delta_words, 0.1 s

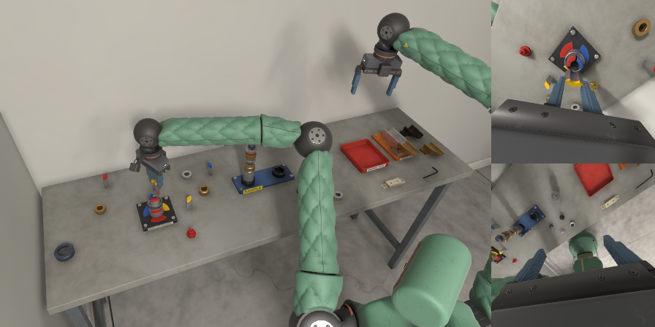R 457 621 1036, 0 100 0, 100 0 3, 110. L -247 913 860, 0 100 0, -78 0 62, 31. Base. Camera 1078, 5 69 73, 100 -7 0

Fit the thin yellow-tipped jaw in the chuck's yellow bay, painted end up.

L down 5 tipaway 0 close 31 B500500500
